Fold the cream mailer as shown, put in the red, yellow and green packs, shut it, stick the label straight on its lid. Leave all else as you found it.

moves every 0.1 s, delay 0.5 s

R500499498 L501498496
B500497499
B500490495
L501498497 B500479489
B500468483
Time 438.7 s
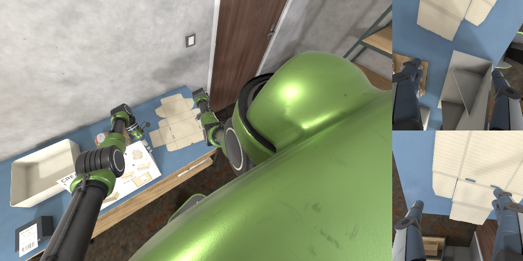C560 R515720401500600500431500573126t500425646i512574647m488574647e520641332 L418698350500600500569500427126t500575645i512426647m488426647e427606286 E457559

R504501502 B499458479
Le500502499 B499451475
Le500503498 B499446472
B499444471
B498443471
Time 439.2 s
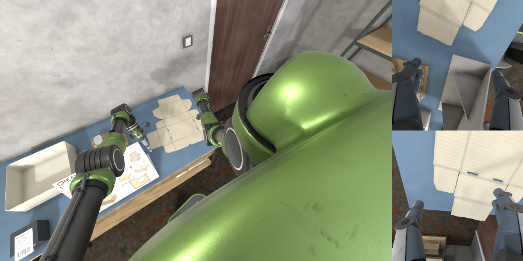C559 R516719402500600500431500573126t500425646i512574647m488574647e520641333 L419698351500600500569500427126t500575645i512426647m488426647e428606286 E457559

B498445471
B498449473
B499454476
B499461480
B500471485
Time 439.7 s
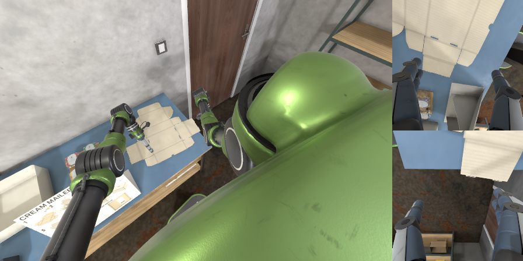C560 R515720401500600500431500573126t500425646i512574647m488574647e516641329 L418697349500600500569500427126t500575645i512426647m488426647e425606282 E457559

B500482490
hold
hold
hold
hold
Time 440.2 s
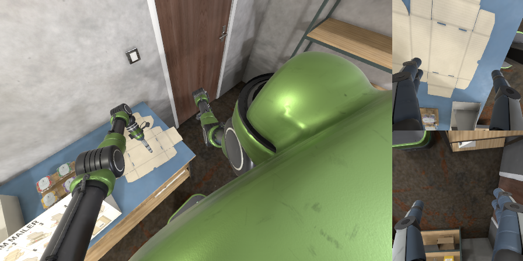C560 R514720400499600500431500573126t500425646i512574647m488574647e517641329 L417697349500600500569500427126t500575645i512426647m488426647e425606283 E457559

hold
hold
hold
hold
hold
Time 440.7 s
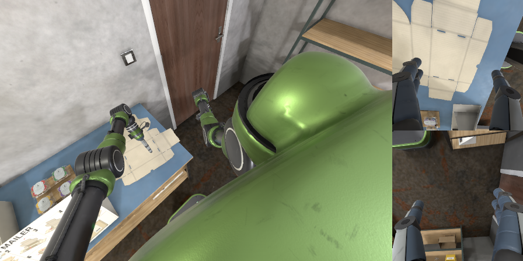C559 R515719401500600500431500573126t500425646i512574647m488574647e520641332 L418697350500600500569500427126t500575645i512426647m488426647e428607286 E457559

hold
hold
hold
hold
E502500
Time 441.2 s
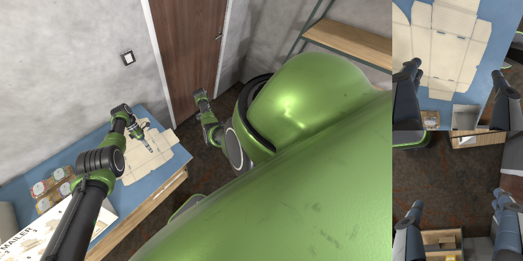C560 R515720401500600500431500573126t500425646i512574647m488574647e519641331 L418697349500600500569500427126t500575645i512426647m488426647e427606285 E457559

E518501
E547503
E582506
E610508
E624508
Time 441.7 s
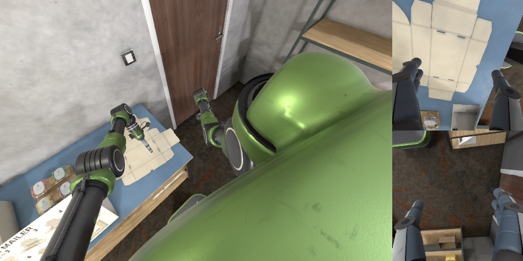C560 R515720401500600500431500573126t500425646i512574647m488574647e520641332 L418697350500600500569500427126t500575645i512426647m488426647e427606286 E457559

E621508
E600506
E565504
hold
hold
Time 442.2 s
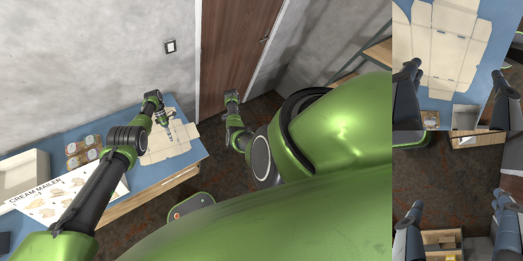C561 R568719387500600500459500591126t500425646i512574647m488574647e550640320 L460697370500600500541500409126t500575645i512426647m488426647e447606306 E476560

hold
hold
hold
hold
R495498502501498499500t500503500i500497500m500497500 L495500501502502500500t500497500i500504500m500504500
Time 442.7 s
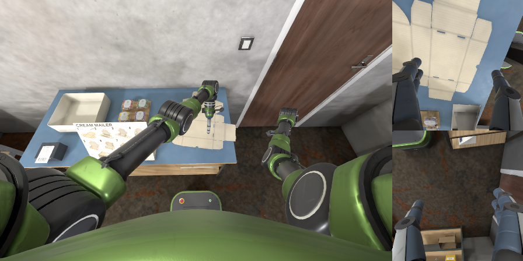C562 R623719346500600500499500600126t500425646i512574647m488574647e579640292 L517697374500600500501500400126t500575645i512426647m488426647e480606321 E500562

R491498506502494498500t500512500i500489500m500489500 L491503506505504499500t500488500i500512500m500512500
R483496513505488496500i500488500m500488500 L485508515510509498500t500488500i500512500m500512500
R475495520507483494500t500511499i500489499m500489499 L478513523515514498500t500489500i500511500m500511500
R466493528510477492500t500511499i500490499m500490499 L472517531520518497500t500489500i500511500m500511500
R460492533510473490500t500511500i500489500m500489500 L468519536523521497500t500489500i500511500m500511500
R456490537511471490500t500512500i500488500m500488500 L465518537524524499500t500489500i500511500m500511500
R454489539511470489500t500513500i500488500m500488500 L464515536523525501500t500489500i500511500m500511500
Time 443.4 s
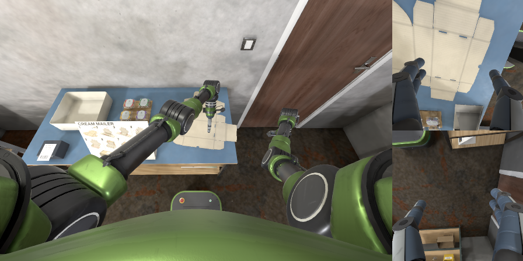C562 R623719346500600501498499600122t500430646i512569647m488569647e578640291 L517697375500600502498502400122t500571646i512431647m488431647e480606321 E500562

R452488540510470489500t500512500i500488500m500488500 L464511534522527504500t500489500i500511500m500511500
R450488540510470489500t500512500i500488500m500488500 L464507531520527506500t500489500i500511500m500511500
R449486540510470489500t500512500i500488500m500488500 L463504528519528507500t500489500i500512500m500512500
R449486540509469489500t500512500i500488500m500488500 L462502525518528509500t500488500i500512500m500512500
R449485541509469489500t500512500i500488500m500488500 L461500522516528511500t500488500i500512500m500512500
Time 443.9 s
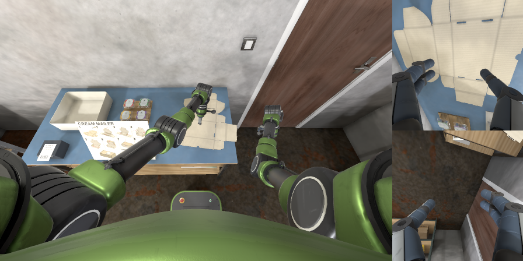C562 R609716359510598516463489592082t500450645i512549647m488549647e568645287 L506705390508595529472530409083t500551646i512451647m488451647e473620315 E500562

R448485541509469489500t500512500i500488500m500488500 L461498519514528514500t500487500i500513500m500513500
R448485541509470489500t500508500 L461496517512528516500t500487500i500513500m500513500
R449486540508470489500t500507498i500495499m500495499 L461495515511528518500t500493498i500506499m500506499
R452486538507472489500t500503500i500497500m500497500 L461494512509527519500t500496499i500503499m500503499
R457487534507474490500t500505499i500496499m500496499 L460494510507526521500t500493498i500505498m500505498
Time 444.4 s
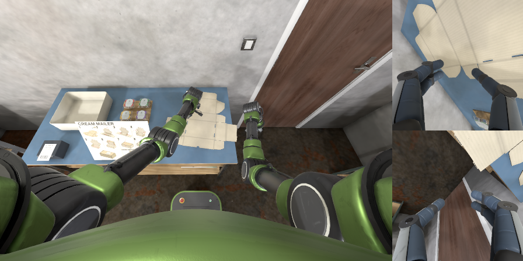C562 R591712374514594532430487570049t500467646i512533647m488533647e558648283 L493707402515587547442546433052t500536646i512466647m488466647e465629308 E500562

R467489526506480492500t500512496i500490497m500490497 L460493508505525522500t500487496i500510497m500510497
R477493517504486495500t500501500i500499500m500499500 L460493507504525523500t500499500i500501500m500501500
R487496509502492497500t500507498i500494499m500494499 L463492506503523523500t500496499i500504500m500504500
Rt500494503i500503502m500503502 L467493505503520521500t500507503i500496502m500496502
Rt500495502 L474494503502516517500
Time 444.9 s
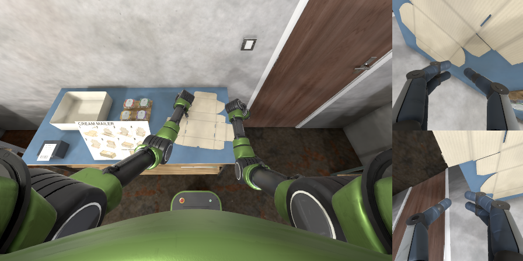C562 R571706391511587547406494534024t500480645i512521646m488521646e551648285 L478706410518582555413539470023t500520645i512480646m488480646e459636303 E500562

L482495501501511511500
L489497500501506506500
hold
hold
hold
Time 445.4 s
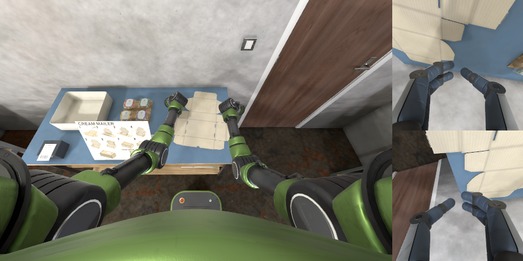C562 R562703399508584553401500514014t500485644i512516646m488516646e549647286 L462704413510584554401508507014t500515644i512484646m488484646e455639299 E500562

hold
hold
hold
R500498498 L500498498
hold
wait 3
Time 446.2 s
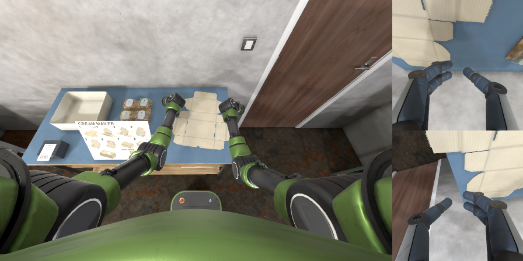C562 R562703399508584554401500514020t500481645i512518647m488518647e549647286 L458703414508584554401500514020t500519646i512482646m488482646e453640297 E500562

R500501499 L500501499
R500507499e500508502 L500507499e501507502
R500516499e500517502 L500516499e501516502
R500526498e500525502 L500526498e501524502
R500533499e500527502 L500533499e501526503
R500533499e500527502 L500532499e501526503
R500531499e500527502 L500530499e501526503
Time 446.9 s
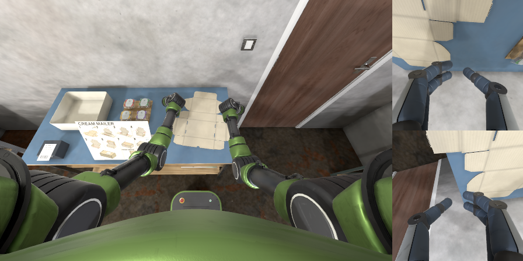C562 R562703399508584554401500514020t500481645i512518647m488518647e549647286 L458703414508584554401500514020t500519646i512482646m488482646e453641297 E500562

R500527499e500527502 L500526499e500526502
R500524498e500527502 L499524498e500527502
R500518499e500526501 L499519499e500526501
hold
L500504499
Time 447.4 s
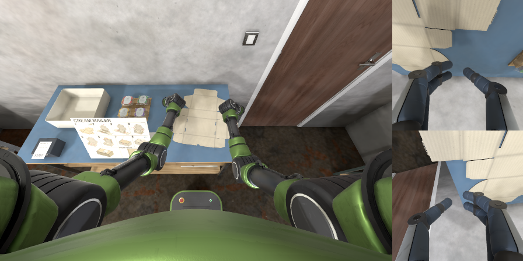C562 R562705399508584554401500514020t500481645i512518647m488518647e549646286 L458704413508584554401500514020t500519646i512482646m488482646e453639297 E500562

hold
hold
hold
hold
R499506499 L499506500
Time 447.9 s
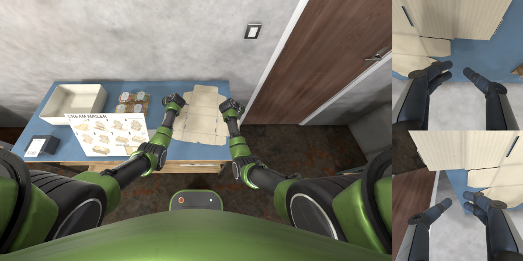C562 R562703399508584554401500514020t500481645i512518647m488518647e549647286 L458703414508584554401500514020t500519646i512482646m488482646e453640297 E500562

R498514500 L499513501
R497523501501500500500 L498523502
R497528502 L498529502
R498528501 L498530501
R499525500 L499526500
R498520498 L500520498
R497516496 L501516496
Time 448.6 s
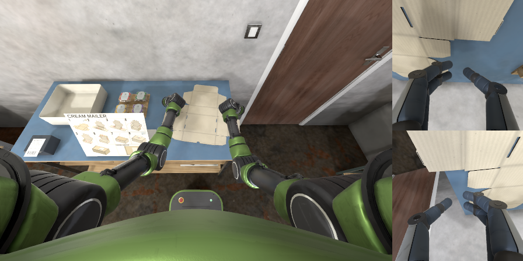C562 R562705399508584554401500514020t500481645i512518647m488518647e549647286 L458704414508584554401500514020t500519646i512482646m488482646e453640298 E500562

R495510494 L503510493
R494505492 L504505490
hold
hold
hold
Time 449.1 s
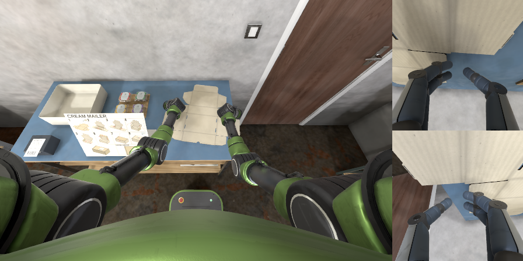C562 R561715400508584554401500514020t500481645i512518647m488518647e548646289 L457715414508584554401500514020t500519646i512482646m488482646e454637302 E500562

hold
B499500500
B491500500
B477500500
L499499495500500501500 B461499501
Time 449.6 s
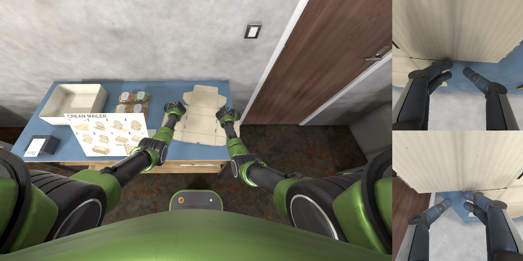C562 R559718398508584554401500514020t500481645i512518647m488518647e548646288 L458718412508584554401500514019t500519646i512483646m488482646e454638301 E500562

R500499491500500500500 L499498491i500498501 B449499501
B442499501
B443499501
B451499501
B465499500
R500503505 Li500501500 B482500500
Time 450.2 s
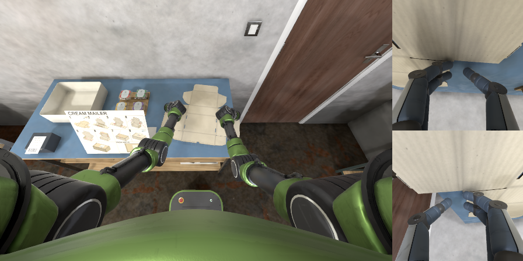C563 R559718397508584554401500514020t500481645i512518646m488518647e548646284 L459718411508584554401500514019t500519646i512483646m488482646e454638298 E500562

hold
hold
hold
Ri500501501 Li500499501
L499501496500500500500i500498501
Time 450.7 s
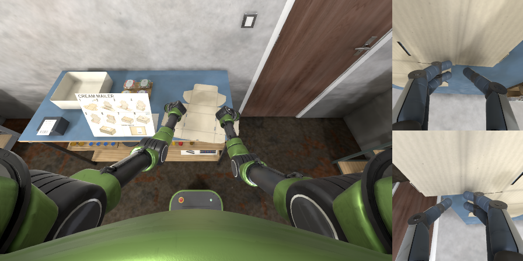C562 R559717400508583555401500514020t500481645i512518647m488518647e548646291 L458717414507584554401499514020t500519646i512482647m488482646e454638305 E500562

Ri500502501 Li500497501
Ri500502501 L500501497
Ri500502501 Li500497501
Li500497501
Li500496501
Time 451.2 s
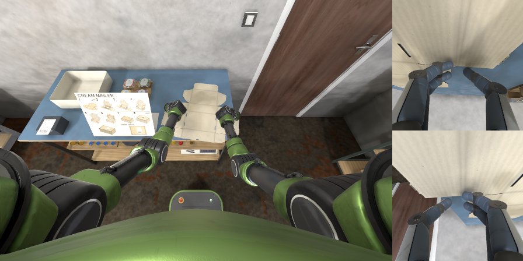C562 R559718398507584554401500514019t500481645i512516646m488518647e548646288 L459718413508584554401500514019t500519646i512484646m488482646e454638301 E500562

Ri500503501
hold
R500499499500500500500 L500499499i500496502
R499499502 L499499501
R498500506i500504502 L499499505i500495502
R498500507 L499500509
R498501505 L498501511500501500500
R500501493499498500500
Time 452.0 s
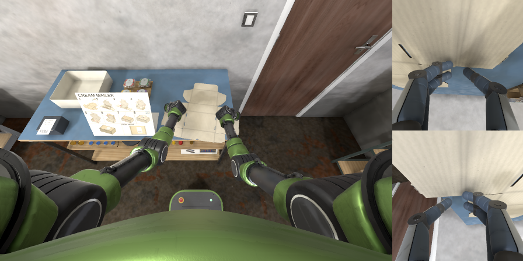C562 R559718399508583555401500514020t500481645i512517646m488518647e548646288 L458717413508584554401500514019t500519646i512483646m488482646e454638302 E500562

R502501479499495500500 L499502499500500500500
R504502464499492500500i500504501 L500502485500498500500i500499500
R506502453500490500500 L501502471500496500500
R506502453500491499500 L501502459500495500500
R506502460500492499500i500499500 L501502452500495500500i500500501
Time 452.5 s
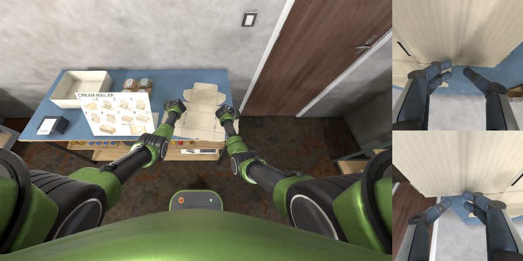C562 R559718401507584554401500514020t500481645i512517647m488518647e547645291 L458717416508584554401500515021t500519646i512480647m488482646e455635306 E500562

R504502473i500497499 L501502450500494501500i500501500
Ri500496499 L501502450500494501500i500502500
Ri500495499 L501502451500494501500i500503500
L501502451500494500500
Ri500496499 L501502457499495500500
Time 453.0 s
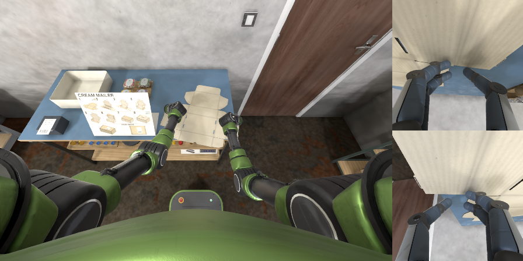C562 R560717387501584555400499504022t500481645i512523648m488518647e550651275 L458717408506584554401500511021t500519646i512479647m488482646e454640299 E500562

Ri500496499 L501502465499496500500
Ri500495499 L500502477
L500502486i500499500
Ri500495499
hold
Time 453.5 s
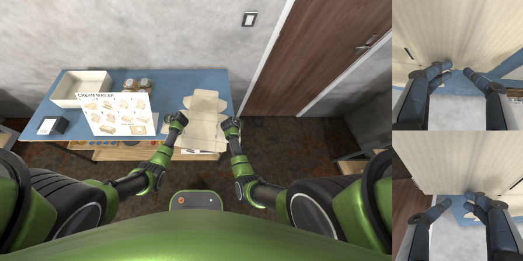C562 R561717383500584555400500500021t500481645i512520647m488518647e551653268 L459717390502583555400500503019t500519646i512483647m488482646e452649280 E500562

Ri500495499 L500501497
Li500498501
Ri500495499 L500500498
R501497500i500495499 L500496500
R502493502 L500491503i500498501
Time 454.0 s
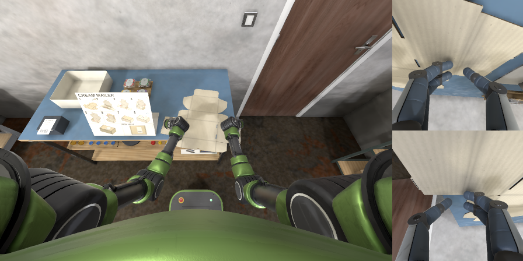C562 R561717383500584555400500500021t500481645i512519647m488518647e551653268 L459717383500584555400500500019t500519646i512483646m488482646e450652272 E500562

R504490506500503500500i500495499 L498490512500502500500
R505489511500507500500i500501500 L496491521500504500500
R506492514500510500500i500503501 L493494533500506500500i500500499
R507497515500512500500 L492496542500508500500
R505503512500509500500 L491497545500509500500i500501500
R504508507500506500500 L492498542500508500500
R502511503i500501500 L493502531501506500500
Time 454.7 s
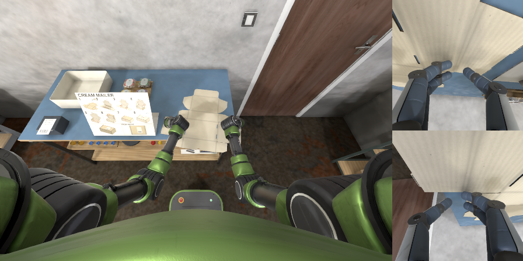C562 R561716384501584555400500502018t500481645i512514646m488518647e551653269 L459715385501584554400500501020t500519646i512481647m488482646e450652273 E500562

R501511500 L496506519501504500500
L498511508
L499512502
L500509500
hold
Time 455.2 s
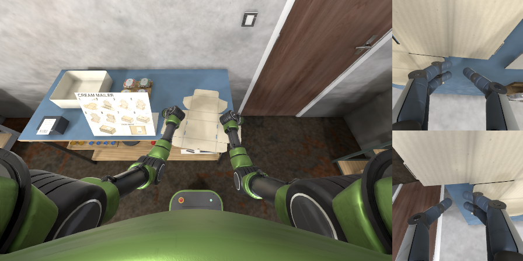C562 R564716388507584554401500514020t500481645i512517647m488518647e550651276 L456715399506584554401500511020t500519646i512482647m488482646e451647285 E500562

hold
Li500499500
hold
Ri500501500
R499502496 L499501496
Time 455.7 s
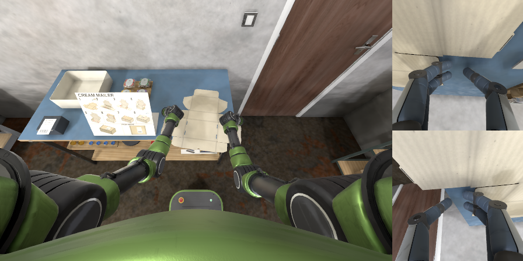C562 R564718389508584554401500514020t500481645i512517646m488518647e550650278 L455718405508584554401500514020t500519646i512482647m488482646e451644291 E500562

R498501492 L500501491
R498501487500497500500i500501501 L500501483500499500500i500498501
R498501484500493499500 L500501475500497500500
R499501484500490500500i500502501 L499500469500495500500
R501501486499488500500i500502501 L499501466500494501500
R501501490499490500500 L499501465499493501500i500498501
L499501465499492500500
Ri500502501 L499501467499493500500
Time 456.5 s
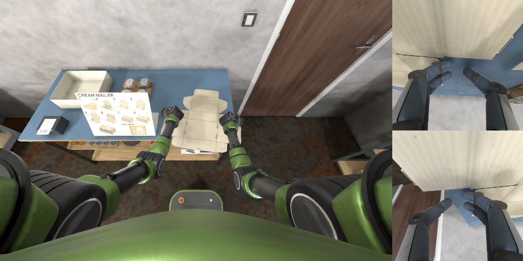C562 R563718388507584554401500514020t500481645i512517646m488518647e550651276 L455718403508584554401500514019t500519646i512483646m488482646e451645289 E500562

L499501471500494500500i500498501
R500501498500499500500 L499501478500495500500
L499501486
hold
hold
